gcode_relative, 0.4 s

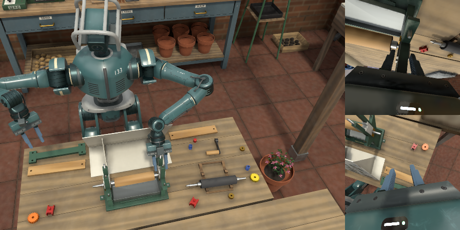R 383 -327 314, 37 21 -91, 49 -87 -1, 40. L 513 187 155, 55 0 -84, 0 100 0, 40. Base. Camera 1301 -16 1372, -66 20 -73, 24 97 5

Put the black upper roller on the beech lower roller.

T2 G91 G1 X-1.9 Y0.3 Z17.2 A0.2 B1.4 C0.0 S39.6
